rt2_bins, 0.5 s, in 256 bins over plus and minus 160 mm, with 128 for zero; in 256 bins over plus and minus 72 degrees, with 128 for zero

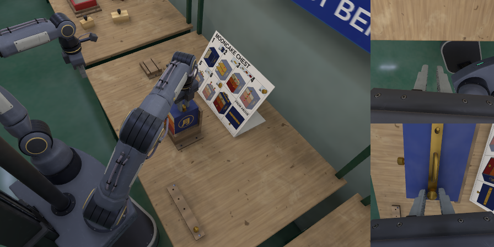R 524 -139 216, 0 0 -100, 98 -18 0, 25. L 363 269 260, 0 0 -100, -42 -91 0, 16. Base. Camera 27 -556 1023, 44 36 -82, 64 -77 0

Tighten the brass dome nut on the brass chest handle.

0 128 128 128 128 127 230 198 128 128 128 128 128 128 218 128 128 128
